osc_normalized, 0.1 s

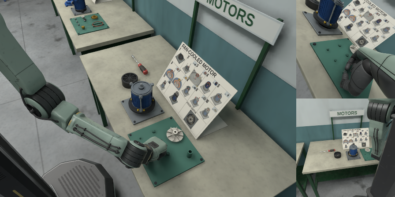R 378 -392 7, 0 1 -100, 99 15 0, 3, tips 22 40 129, 24 73 131, 8 52 90, -13 49 80. Base. Camera 77 -704 835, 46 51 -72, 74 -67 0

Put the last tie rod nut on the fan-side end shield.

[0.000, 0.000, 0.000, 0.000, 0.000, 0.000, 0.98, 0.000, 0.018, 0.000, 0.000, -0.019, 0.000, 0.000, 0.000, 0.000, 0.000, 0.000, 0.000, 0.000, 0.000, 0.000]
